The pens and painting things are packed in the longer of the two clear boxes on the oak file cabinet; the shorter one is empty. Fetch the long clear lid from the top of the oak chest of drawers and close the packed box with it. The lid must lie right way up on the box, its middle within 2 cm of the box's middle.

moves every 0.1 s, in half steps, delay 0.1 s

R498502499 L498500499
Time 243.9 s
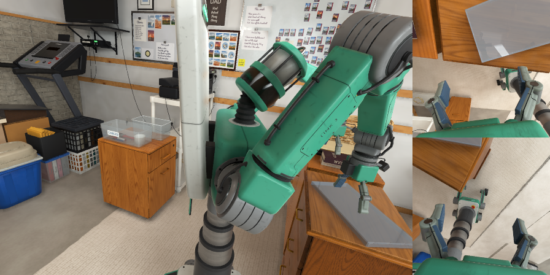C520 R621594393500600500496500400116e568491348 L665594501500600500496500400116e590501496

R506506500500496500500 L495506497500504500500
R520512502501488498500 L491516497499508498500
R537520506501482498500 L489528497499514498500
R549528510501474498500 L484534496499522496500
R560534513501468496500 L482542497499526496500
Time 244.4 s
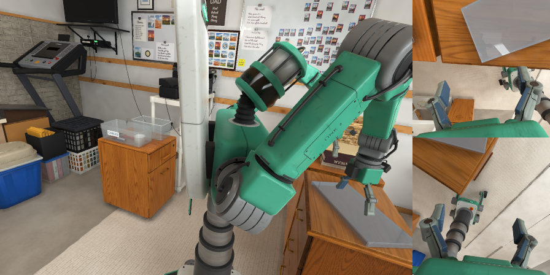C520 R628598394501600501509501400116e576495348 L663600500501600499485499401116e590501498

R565538514503466495500 L482546497499528496500
R565540514503466495500 L482550497499528496500
R565544514503466495500 L484550496499528496500
R565546514503464495500 L484550496499528496500
R562550513502464493500 L487550498498528494500
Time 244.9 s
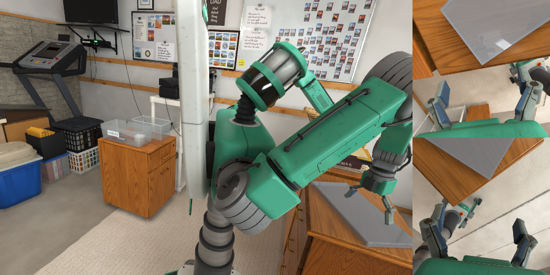C520 R647609399503600503541502409116e592509349 L659613500504600497459499409116e592504504

R558554512502464493500 L489550497498528494500
R552558512502464493500 L491550497499528496500
R540560509503466495500e545564497 L493548498499526496500
R529556506503472495500e536556495 L495542497499524496500
R516546504501478496500e525542499 L495532497499518498500
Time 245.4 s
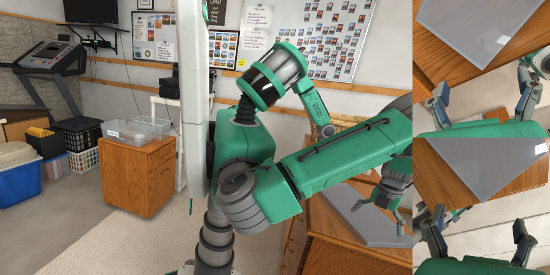C520 R660624402506600506568501426116e604525349 L658626500507600494437500422116e596510510

R504536501501484496500 L495522497499512498500
R500522500501490498500 L496514499499508498500
hold
R499502496
hold
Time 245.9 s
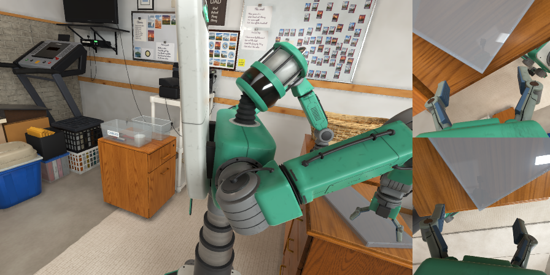C520 R661629402506600507574500432116e606529349 L657629500507599493432500427116e598512512

hold
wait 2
L497500497
R495502497
hold
hold
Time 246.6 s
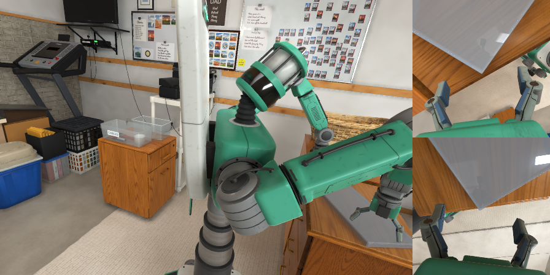C520 R661630402506600507574500432116e606528349 L657629500508599493432500427116e598512512

R499502498500500500478 L499502498500500500478
R501514502 L501514496
R504528505 L503528495
R504540507 L505542494
R504548505 L505548494
R503546503501500498500 L503546495
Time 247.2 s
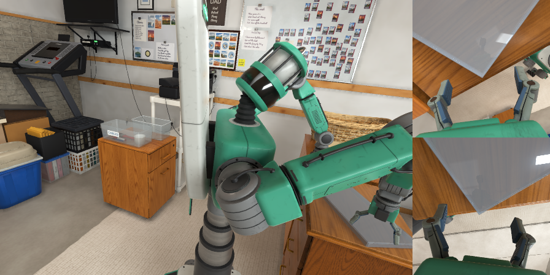C520 R662636403506600507574500432094e609534352 L658636499507600493432500427094e602517511

R501540502 L501538496
R497528505 L498528492
R497518509 L497518489
R498508520 L497510478
R495504526500502500462 L500504471500500500462
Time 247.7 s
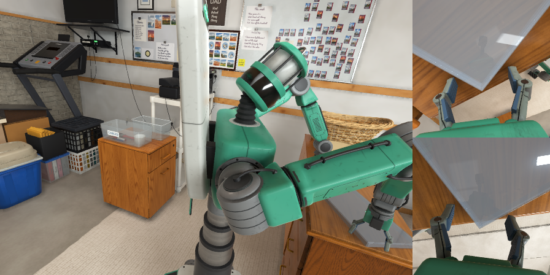C520 R663644406507599507574500432094e610538355 L659645496507599493432500426094e606522508

R496502520 L499500477
L500500479
R495500518504494499500
hold
hold
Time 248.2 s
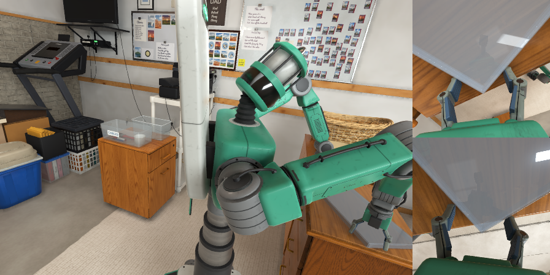C520 R663644405508600505571498429086e610538357 L659644496507600495434501425080e606521507

hold
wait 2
L500502473
R490498530 L500498473
R490486530 L500486473
R490468530 L500468471
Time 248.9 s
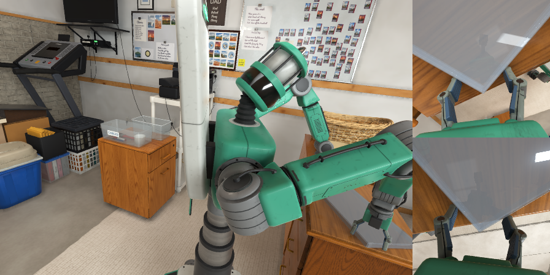C520 R663643405507600505571498430084e610538357 L659643497507600495434501425080e606521507

R488446529 L500446471
R485428527506496500500 L501428470498508499500
R483414526e482460489 L503414468498510499500
R480408525506498500500e479456485 L502406466496510499500
R477406520506498500500e476454482 L499404461495512497500
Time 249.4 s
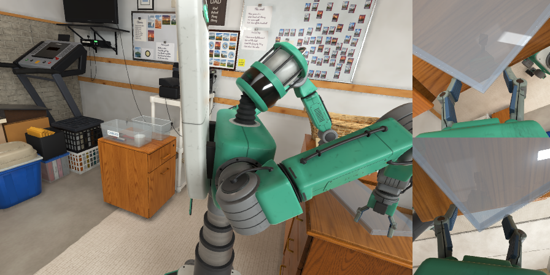C520 R661624405507600505570498428084e604525353 L659624496506600495432501426080e597510508

R472406512506498500500e471452480 L494406454495512497500
R464416498506498500500e468452470 L484418440496512499500
R458430485506498500500e466452462 L477430425
R455452476506498500500e469462459 L473452416496510499500
R456474478 L471474417496510499500
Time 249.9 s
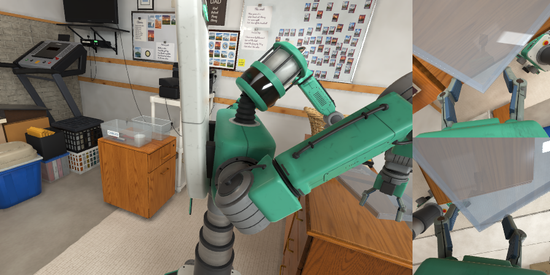C520 R653605395508600505566498425084e594510342 L655605487507600495429501430080e586499504

R463490488504496501500 L476490428
R473494500 L482496441496508499500
R484496515 L489498455
R493496525
hold
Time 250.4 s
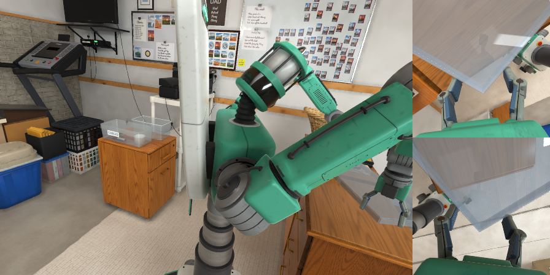C520 R648604389507600504565499424084e590507337 L651603480506600495428501431080e584497501

hold
B499501503
B494506510
B487513521
B481520532
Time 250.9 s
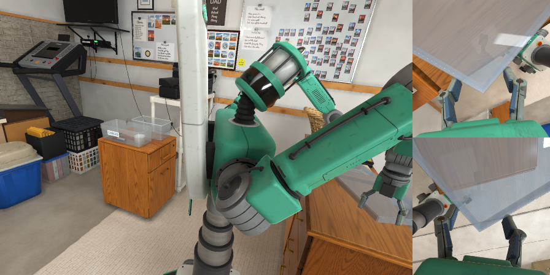C520 R646604394506600505567499426084e590507342 L647603486506600496430501429080e578497505

B475525542
B469530551
B463535560
B459538567
L500498473 B456540571
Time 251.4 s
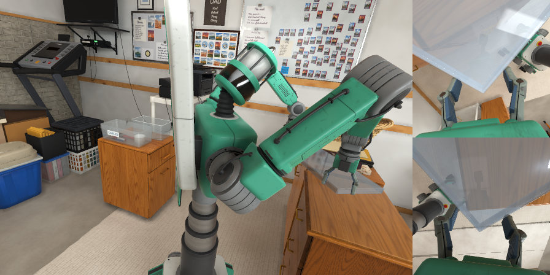C520 R630604438505600506581499441084e586507375 L612604528507600496446501416080e541497532

B453542575
B452543578
B452543578
B452543577
B454542575
